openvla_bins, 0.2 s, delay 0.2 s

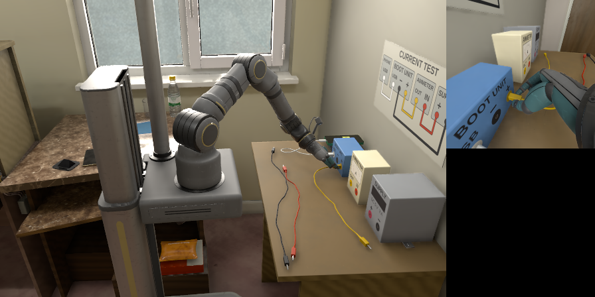R 396 59 1268, 74 59 32, 2 45 -89, 4, tips 10 28 103, 13 51 105, 6 38 52. Base. Camera 693, -3 -88 -47

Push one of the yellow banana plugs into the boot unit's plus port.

120 122 111 128 134 130 87 129 120 129 128 136 129 128 128 131 128 128 128
